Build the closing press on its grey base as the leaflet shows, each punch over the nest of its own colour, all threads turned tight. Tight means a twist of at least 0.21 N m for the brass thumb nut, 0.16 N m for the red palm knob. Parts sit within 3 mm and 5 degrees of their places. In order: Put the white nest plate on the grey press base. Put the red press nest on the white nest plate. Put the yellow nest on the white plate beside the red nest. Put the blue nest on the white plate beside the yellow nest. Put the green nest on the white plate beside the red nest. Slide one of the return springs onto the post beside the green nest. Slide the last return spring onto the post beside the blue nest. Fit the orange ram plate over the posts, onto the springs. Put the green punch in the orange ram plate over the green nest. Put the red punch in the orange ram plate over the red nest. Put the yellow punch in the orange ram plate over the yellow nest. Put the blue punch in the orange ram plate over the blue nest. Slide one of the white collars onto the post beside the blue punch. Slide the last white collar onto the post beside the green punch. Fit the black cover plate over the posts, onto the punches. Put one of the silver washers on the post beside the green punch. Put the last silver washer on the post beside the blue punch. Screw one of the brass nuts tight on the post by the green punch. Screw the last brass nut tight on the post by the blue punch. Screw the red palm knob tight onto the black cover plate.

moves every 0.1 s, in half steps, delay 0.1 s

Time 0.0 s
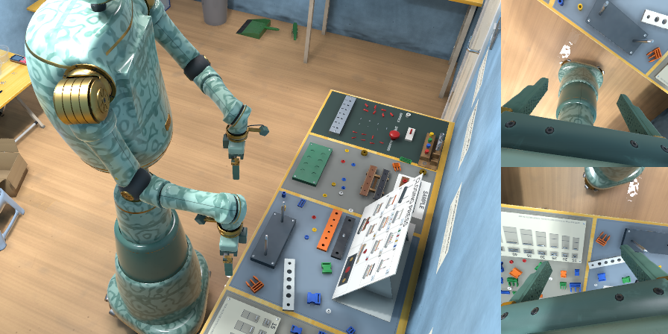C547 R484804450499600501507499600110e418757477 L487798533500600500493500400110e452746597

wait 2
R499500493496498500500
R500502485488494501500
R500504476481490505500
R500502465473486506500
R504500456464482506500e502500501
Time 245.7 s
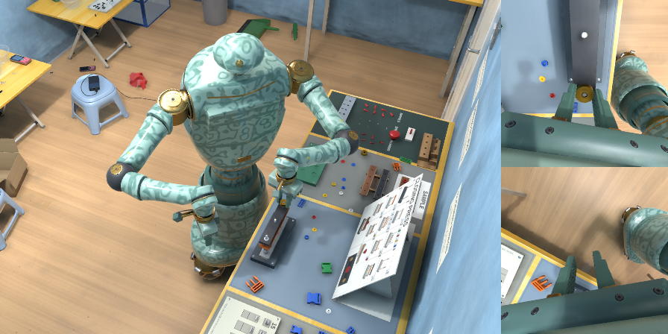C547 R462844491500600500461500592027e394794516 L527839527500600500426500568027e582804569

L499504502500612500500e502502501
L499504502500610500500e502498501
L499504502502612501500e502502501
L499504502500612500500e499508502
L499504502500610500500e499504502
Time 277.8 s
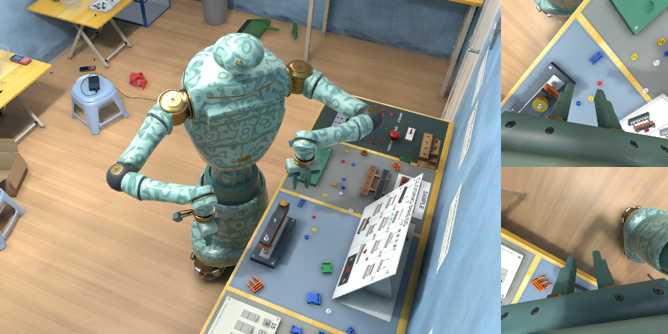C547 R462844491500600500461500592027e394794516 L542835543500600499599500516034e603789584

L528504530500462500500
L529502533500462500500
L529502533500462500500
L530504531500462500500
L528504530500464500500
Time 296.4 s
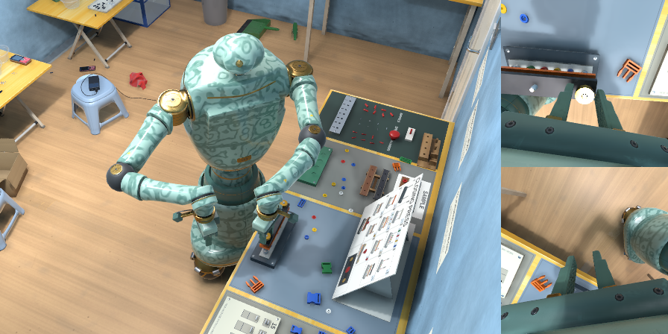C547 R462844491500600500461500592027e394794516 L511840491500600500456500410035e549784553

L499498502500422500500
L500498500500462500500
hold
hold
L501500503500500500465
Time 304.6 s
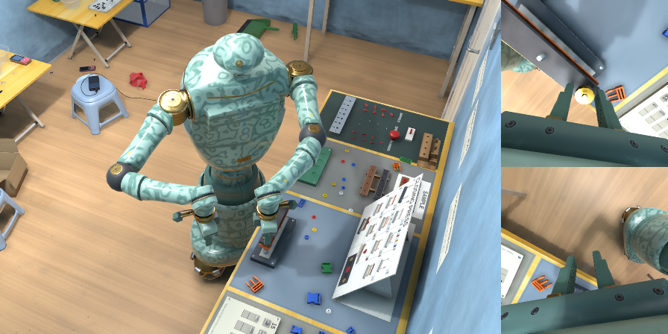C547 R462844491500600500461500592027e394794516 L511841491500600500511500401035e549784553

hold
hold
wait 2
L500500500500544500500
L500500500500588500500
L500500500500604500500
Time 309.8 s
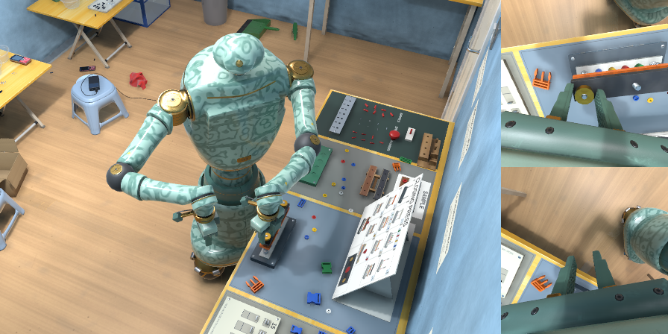C547 R462844491500600500461500592027e394794516 L511841491500600500563500578035e546795554

L502498501500396500500
L502498501500396500500
L499500502500396500500
L499500502500396500500
L500498500500398500500
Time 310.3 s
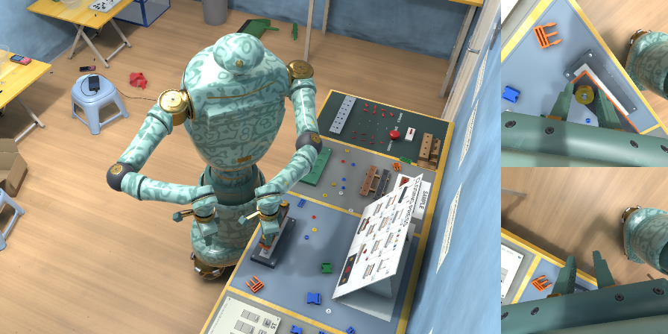C547 R462844491500600500461500592027e394794516 L511841491500600500468500595035e547793554

L499498502500398500500
L499498502500396500500
L500498500500396500500
L499498502500398500500
L499498502500396500500e507484499
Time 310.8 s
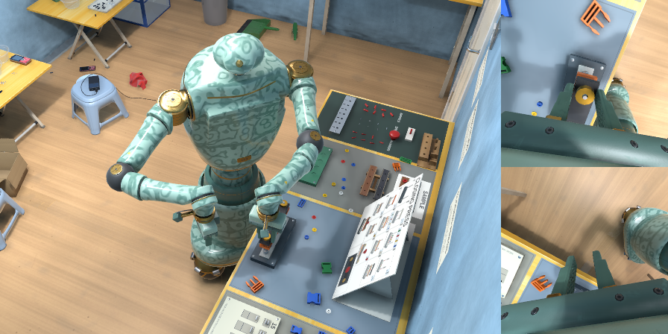C547 R462844491500600500461500592027e394794516 L511841491500600500404500526035e547791554

L502498501500396500500
L502498501500398500500
L499500502499398502500
L499498502499396502500
L500498500500396500500
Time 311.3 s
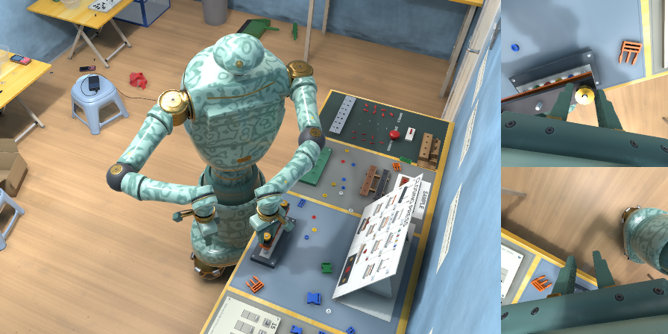C547 R462844491500600500461500592027e394794516 L511841491500600500425500434035e549788553

L500498500500396500500
L499498502500396500500
L501498503500404500500
L500500500500440500500
hold
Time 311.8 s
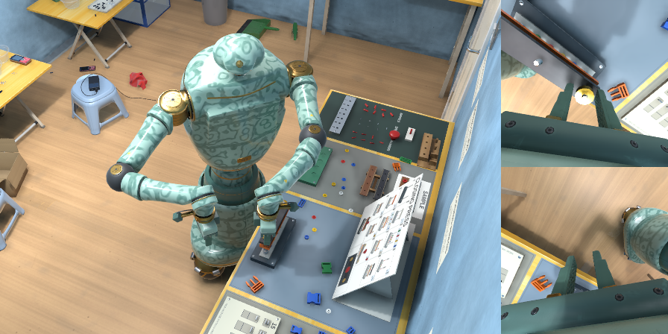C547 R462844491500600500461500592027e394794516 L511841491500600500507500400035e549784553

L499498502
hold
L499498502500500500465
hold
hold
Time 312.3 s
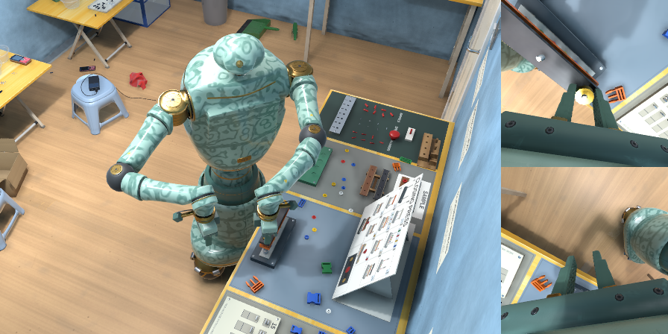C547 R462844491500600500461500592027e394794516 L511841491500600500511500401027e549784553

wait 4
L499500502500546500500
L499500502500592500500
L499500502500606500500
L499500502500608500500
L499500502500610500500e499508502
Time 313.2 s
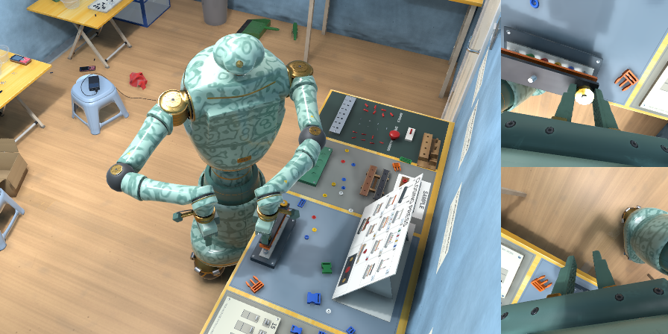C547 R462844491500600500461500592027e394794516 L511841491500600500459500409027e549786553

L499500502500608500500
L499500502500608500500
L501500503500610500500
L501500503500608500500
L501500503500608500500
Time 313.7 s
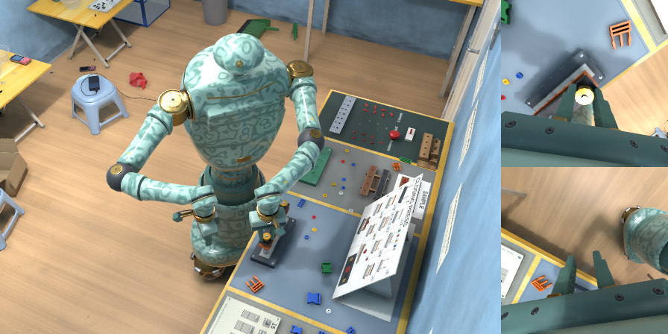C547 R462844491500600500461500592027e394794516 L511841491500600500401500489027e548789554

L501500503500608500500
L501500503500608500500
L501500503500608500500
L501500503500608500500
L501500503500608500500
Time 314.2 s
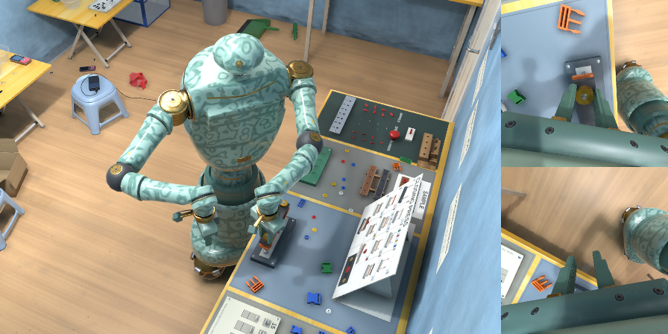C547 R462844491500600500461500592027e394794516 L511841491500600499439500579027e547793554

L501500503500608500500
L501500503500610500500
L502500501500608500500
L502500501500608500500
L502500501500608500500
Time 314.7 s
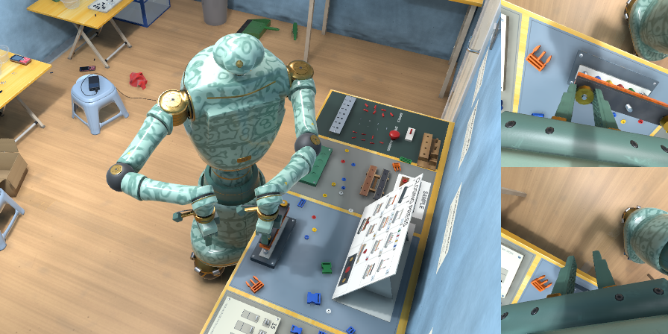C547 R462844491500600500461500592027e394794516 L511841491500600500537501593027e546795554

L502500501500608500500e497500501
L502500501500608500500
L502500501500606500500
L502500501500608500500
L502500501500608500500
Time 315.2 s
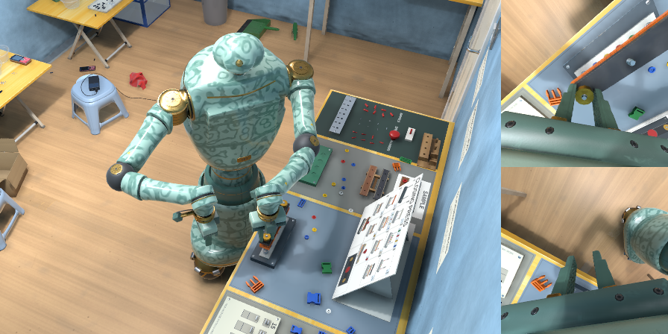C547 R462844491500600500461500592027e394794516 L511841491500600500599500517027e545796555

L502502501500610500500
L500502500500610500500
L500502500500600500500
L500502500500560500500
L500500500500522500510
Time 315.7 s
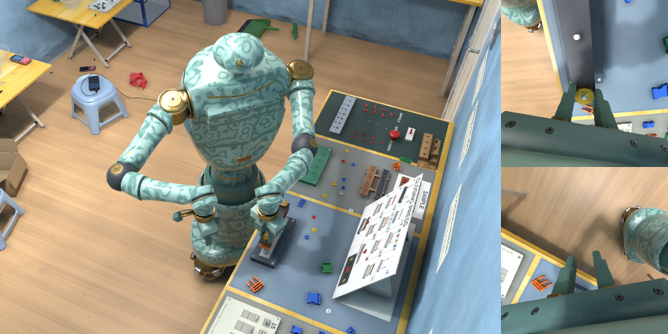C547 R462844491500600500461500592027e394794516 L511841491500600500573500432027e543798555

L499500502500504500508
L499500502
hold
L500498500500492500500
L500500500500456500500
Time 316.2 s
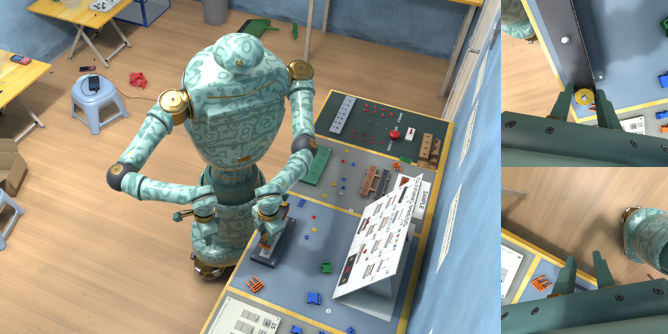C547 R462844491500600500461500592027e394794516 L511841491500600500559500420035e544798555

L499498502500418500500
L501498503500402500500
L502498501500398500500
L500500500500396500500
L499500502500398500500e508490497
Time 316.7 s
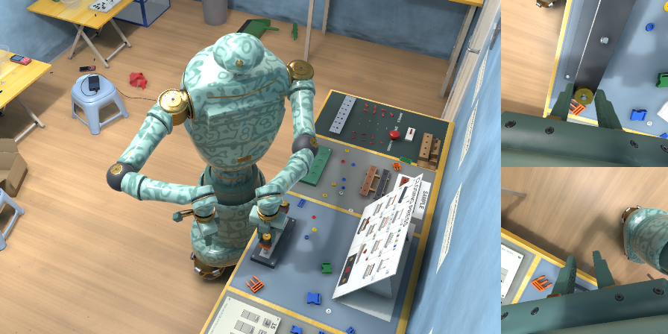C547 R462844491500600500461500592027e394794516 L511841491500600500598500478035e544798555

L499498502500398500500
L499498502501396498500
L499498502501396498500
L499500502500396500500
L502500501500396500500
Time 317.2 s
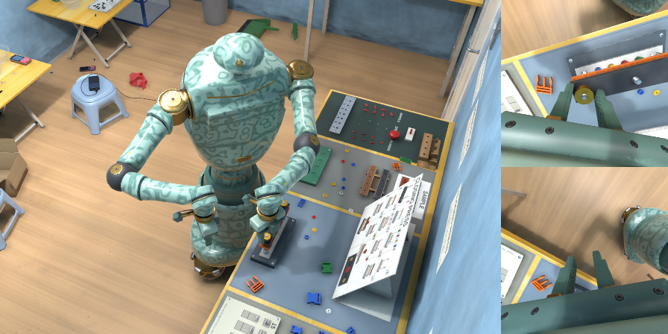C547 R462844491500600500461500592027e394794516 L511841491500600500572500569035e545795555

L502498501500398500500
L500498500500398500500
L499498502500404500500
L499498502500438500500
hold
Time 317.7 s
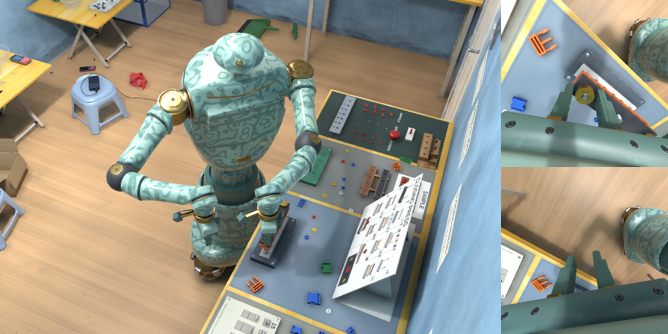C547 R462844491500600500461500592027e394794516 L511841491500600500485500599035e546794554

hold
hold
L499500502500500500465
hold
hold
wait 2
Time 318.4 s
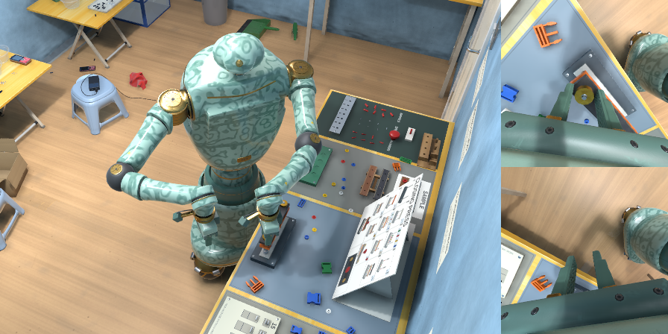C547 R462844491500600500461500592027e394794516 L511841491500600500476500597029e546794554

hold
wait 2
L501498503500532500500
L501498503500566500500
L499498502500576500500
L499498502500576500500
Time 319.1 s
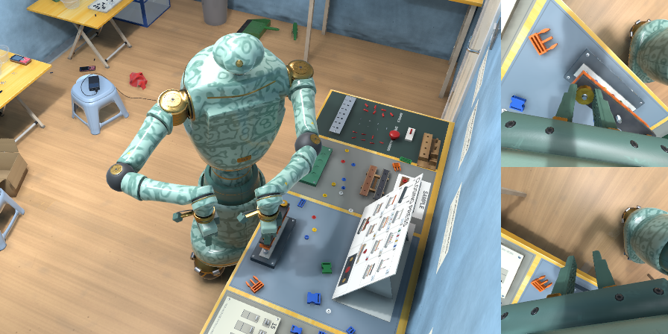C547 R462844491500600500461500592027e394794516 L511841491500600500500500600025e546794554

L499498502500576500500
L501500503500576500500
L501500503500570500500
L501498503500558500500
L501498503500540500500
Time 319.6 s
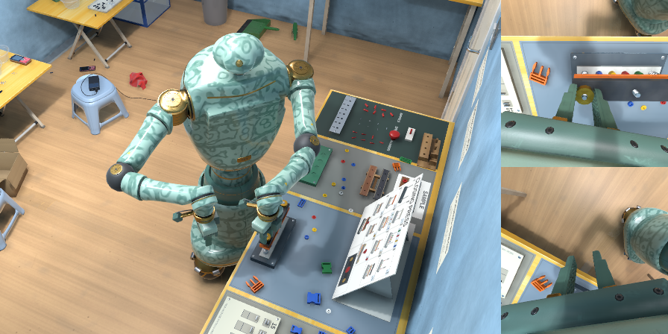C547 R462844491500600500461500592027e394794516 L511841491500600500564500577025e545796555

L501498503500526500500
L501498503500520500500
L501498503500520500500
L501498503500520500500
L501498503500518500500
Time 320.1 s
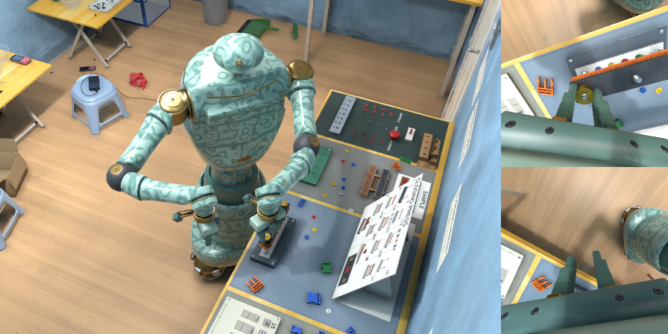C547 R462844491500600500461500592027e394794516 L511841491500600500581500559025e545797555

L501498503500514500500
L501498503500512500500
L501498503500512500500
L501498503500512500500
L501498503500510500500
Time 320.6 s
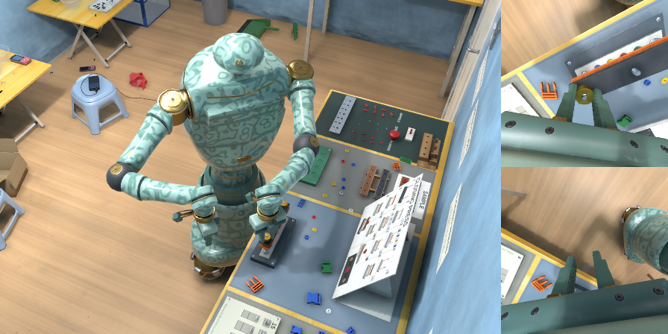C547 R462844491500600500461500592027e394794516 L511841491500600500589500546025e545797555

L501500503500512500500
L501500503500520500500
L501500503500528500500
L501500503500530500500
L501500503500532500500
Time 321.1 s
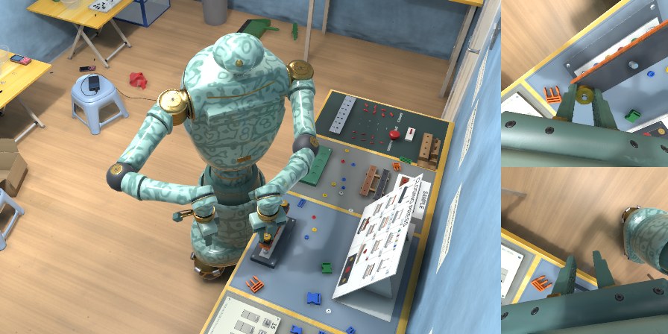C547 R462844491500600500461500592027e394794516 L511841491500600500595500531025e545797555

L499498502500498500500
hold
hold
hold
hold
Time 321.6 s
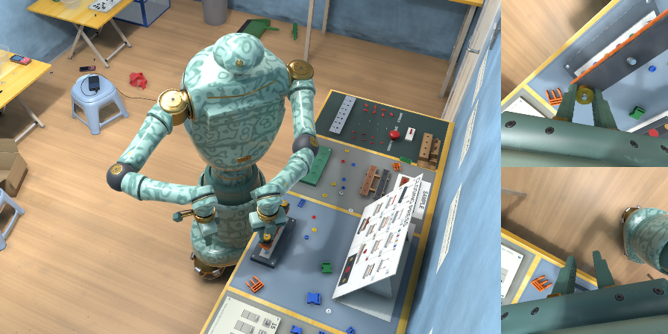C547 R462844491500600500461500592027e394794516 L511841491500600500597500526025e544797555

L501498503500514500500
L501498503500524500500
L499498502500518500500
hold
hold
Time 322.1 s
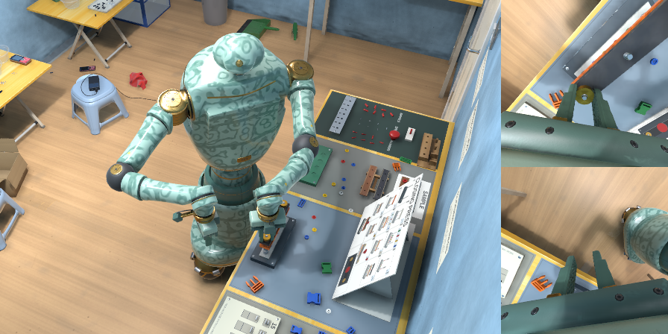C547 R462844491500600500461500592027e394794516 L511841491500600500599500516025e544797555

L501498503500516500500
L501498503500526500500
L501498503500518500500
L499498502500508500500
hold
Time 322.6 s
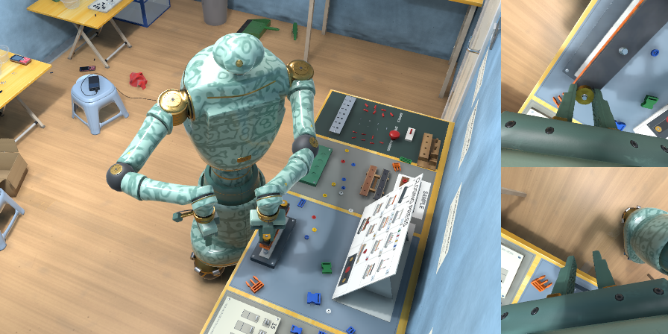C547 R462844491500600500461500592027e394794516 L511841491500600500600500503025e544798555

hold
L501498503500514500500
L501498503500526500500
L501498503500518500500
L499498502500508500500
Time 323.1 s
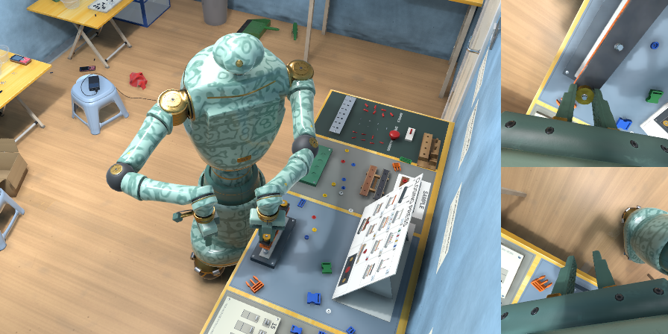C547 R462844491500600500461500592027e394794516 L511841491500600500600500492025e544798555

hold
hold
L501498503500514500500
L501498503500526500500
L501498503500518500500
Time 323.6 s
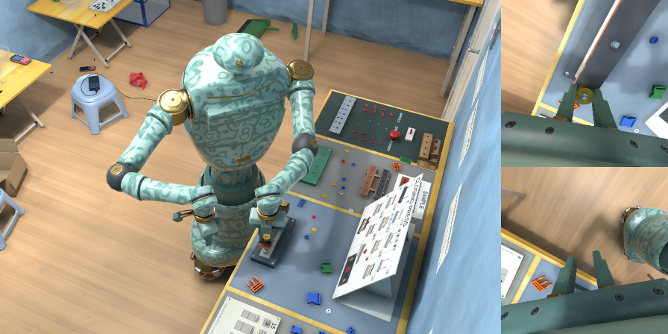C547 R462844491500600500461500592027e394794516 L511841491500600500599500484025e544798555

hold
L499498502500502500500
hold
hold
L501498503500514500500
L501498503500526500500
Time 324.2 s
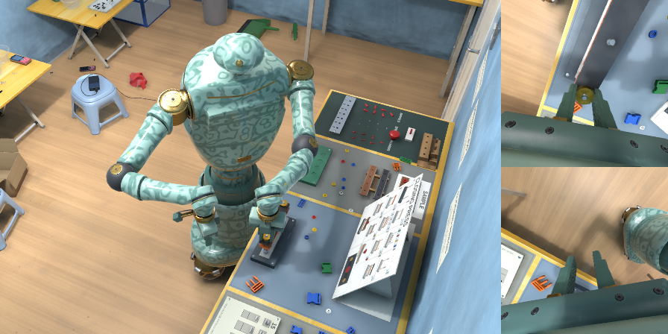C547 R462844491500600500461500592027e394794516 L511841491500600500597500477025e544798555

L501498503500520500500
hold
hold
L501498503500502500510
hold
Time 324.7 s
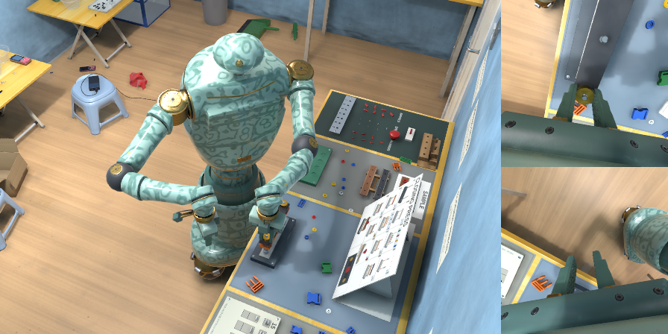C547 R462844491500600500461500592027e394794516 L511841491500600500594500467025e544798555

hold
L500500500
L500500500500494500500
L500498500500466500500
L500498500500436500500
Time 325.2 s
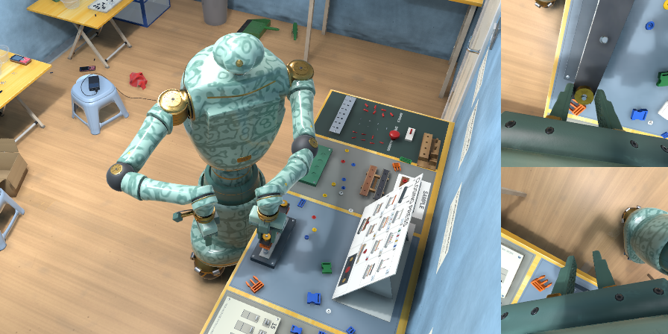C547 R462844491500600500461500592027e394794516 L511841491500600500596500471035e544798555

L499498502500422500500
L499500502500420500500
L499500502500420500500
L500498500500424500500
L500498500500454500500
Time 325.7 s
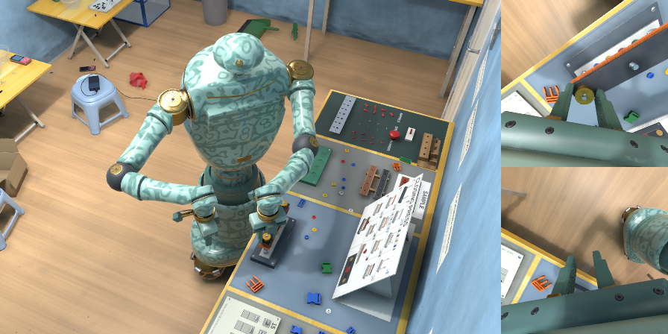C547 R462844491500600500461500592027e394794516 L511841491500600500591500542035e544797555

hold
L499500502500498500500
hold
L501498503500500500465
hold
hold
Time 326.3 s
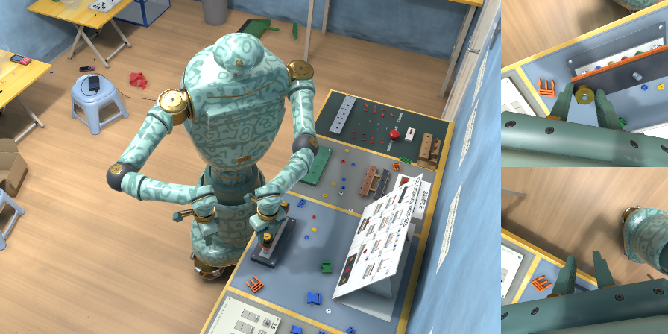C547 R462844491500600500461500592027e394794516 L511841491500600500584500554035e544797555

hold
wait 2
L499500502500514500500
L499500502500526500500
L499500502500520500500
hold
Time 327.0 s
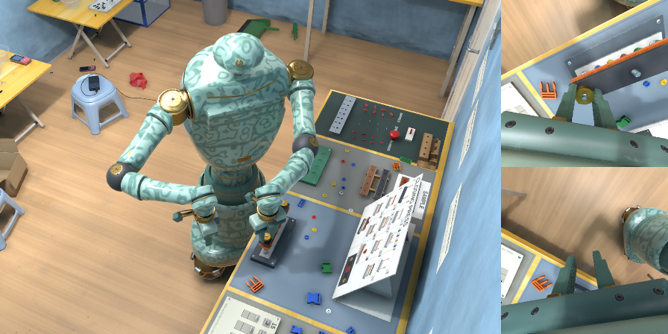C547 R462844491500600500461500592027e394794516 L511841491500600500587500548026e544797555

hold
hold
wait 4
L500500500500514500500
L500500500500528500500
L500500500500498500500
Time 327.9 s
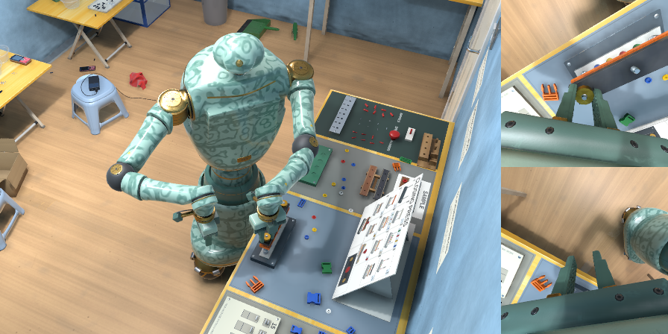C547 R462844491500600500461500592027e394794516 L511841491500600500591500541025e544797555

L499500502500486500500
hold
hold
hold
L499500502500512500500
L499500502500522500500
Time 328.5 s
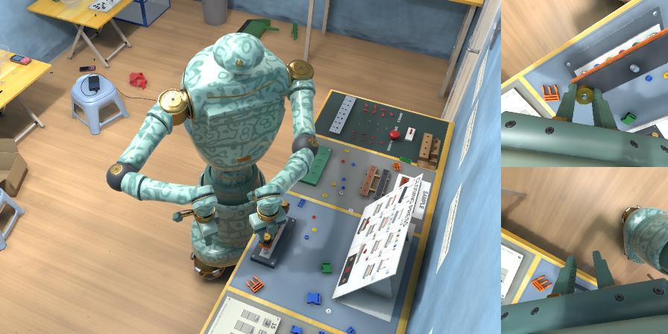C547 R462844491500600500461500592027e394794516 L511841491500600500591500540025e544797555

L499500502500520500500
hold
hold
L500498500500504500510
L500498500500504500509
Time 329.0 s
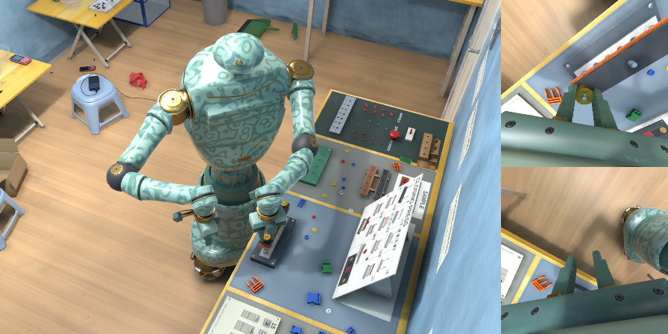C547 R462844491500600500461500592027e394794516 L511841491500600500595500531025e544797555

hold
hold
L501496503
L501480503
L506464507500496500500
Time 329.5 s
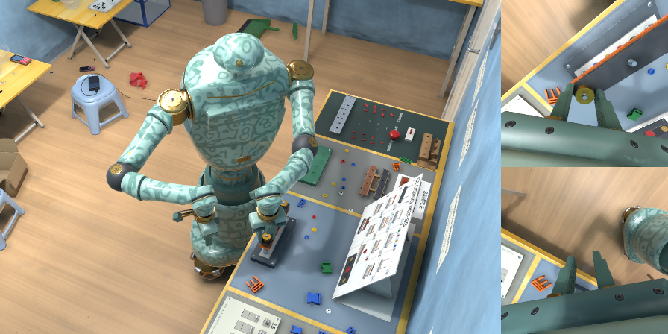C547 R462844491500600500461500592027e394794516 L511841491500600500595500530034e544797555

L522460525500486500500
L539466541500476500500
L552478556500468500500
L558488563502464501500
L559494565502462501500
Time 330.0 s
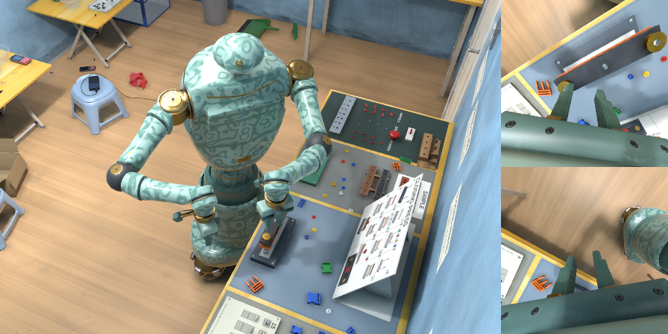C547 R462844491500600500461500592027e394794516 L518833499500600499589501545034e559797557

L558496567502462501500
L558498567502464501500
L559502565503462499500
L559504565504462500500
L559502565502462501500
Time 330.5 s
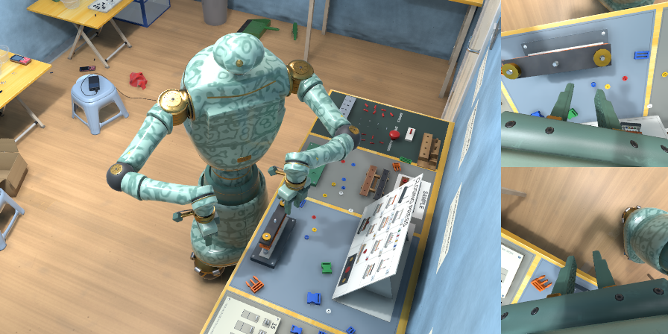C547 R462844491500600500461500592027e394794516 L534832517500600499568501573034e583796568

L561504566502462501500
L559506565502464501500
L559506565502462501500e557496564
L559506565503462499500e553498567
L559508565503462499500
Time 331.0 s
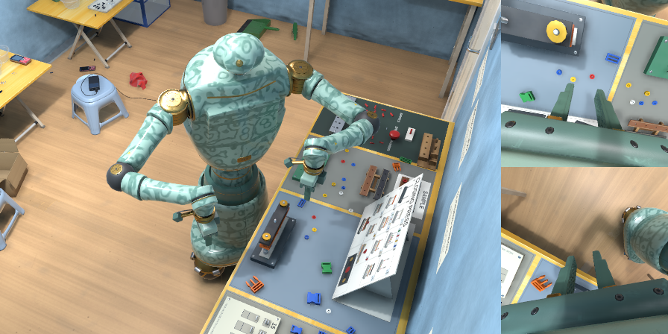C547 R462844491500600500461500592027e394794516 L550833534499600499539501592034e602794584

L557508564502462501500
L559508565502462501500
L561510566502464501500
L559510565502464501500
L559508565501462498520
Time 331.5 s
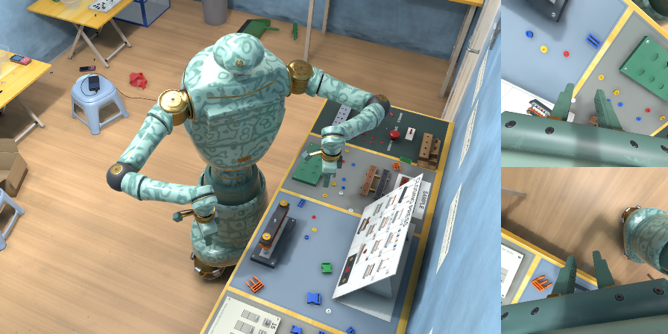C547 R462844491500600500461500592027e394794516 L565835550499600499508501600034e614792606

L559510563501462498500
L558510563502464501500
L558510563502464501500
L557510564500462500500
L559510565501462498500
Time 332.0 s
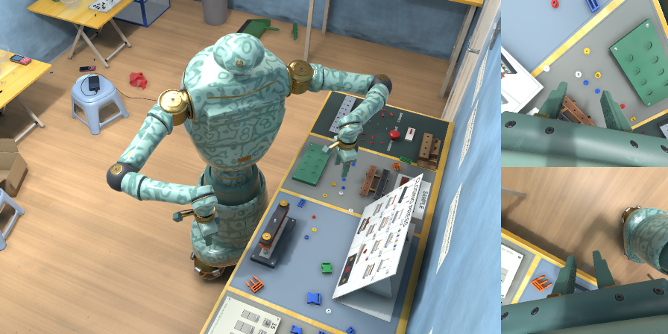C547 R462844491500600500461500592027e394794516 L583839569499600500469500595054e619788632

L559510565501464498500
L558512563500464500500
L559512565500464500500
L559510565502464501500
L558510563502464501500
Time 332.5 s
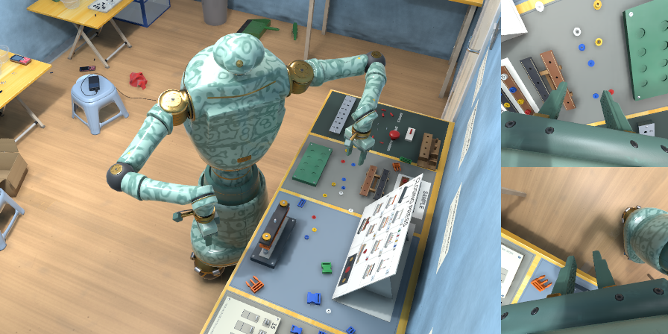C547 R462844491500600500461500592027e394794516 L597842585500600499441500580054e615779658

L558512563501464498500
L557512564501464498500
L557514564500464500500
L558514563500462500500
L558512563500462500500e474484534
